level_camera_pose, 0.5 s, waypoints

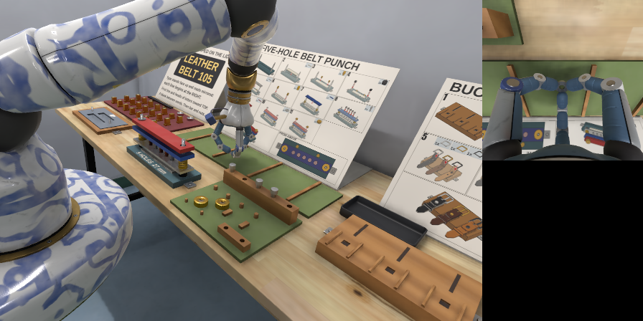R 13 351 753, -1 100 0, -24 0 97, 16, tips 0 -17 132, 13 8 132, -14 7 133. Base. Camera 386, 4 44 90, 99 -10 0
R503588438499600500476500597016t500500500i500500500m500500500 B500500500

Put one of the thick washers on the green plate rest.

R503594437499600500476500597001t500502498i496497498m504498497
